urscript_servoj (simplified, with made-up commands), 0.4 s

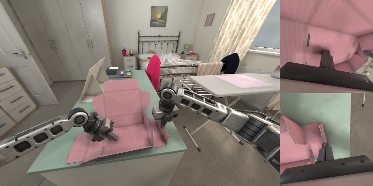R joints 59 40 -61 104 70 -103 53, 433 -174 55, 0 1 -100, 5 -100 -1, 2. L joints 54 44 -69 105 82 -64 55, 421 74 16, 4 -54 -84, 3 -84 54, 0. Torso joints 364. Base. Head -8 32. Camera 127 -12 460, 84 -12 -53, -14 -99 0
right: servoj([1.0383, 0.6961, -1.0641, 1.8229, 1.2134, -1.7948, 0.9302])
right: rq_move(250)
left: servoj([0.9454, 0.7641, -1.1976, 1.8353, 1.4309, -1.1163, 0.9588])
left: rq_move(255)
set_torso([0.364])
set_base([0.000, 0.000, 0.0000])
set_head([-0.1402, 0.5599])

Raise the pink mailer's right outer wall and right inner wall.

right: servoj([1.2726, 0.6235, -1.2323, 1.8183, 1.3354, -1.8440, 1.0749])
right: rq_move(255)
left: servoj([0.9356, 0.7545, -1.2095, 1.8179, 1.4246, -1.1142, 0.9512])
left: rq_move(253)
set_base([0.000, 0.000, -0.0001])
